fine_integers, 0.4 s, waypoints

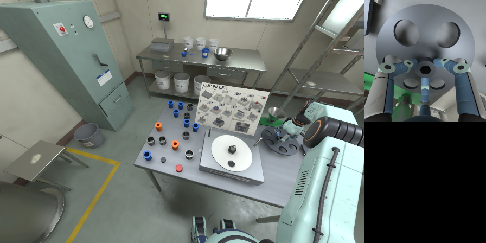R 533 -390 48, 0 0 -100, 17 99 0, 37, tips 0 -26 145, 24 14 146, -23 13 145. Base. Camera 52 215 706, 66 5 -75, 7 -100 0
53280,-38955,4820,-2601,-31284,35,3736,0,-2629,14515,2351,1378,14567,-2330,1261,14536,0,0,0

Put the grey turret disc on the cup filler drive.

52983,-38285,14545,-2606,-31287,40,2260,0,-460,13431,-595,-349,12773,494,-297,12839,-29,-18,-1
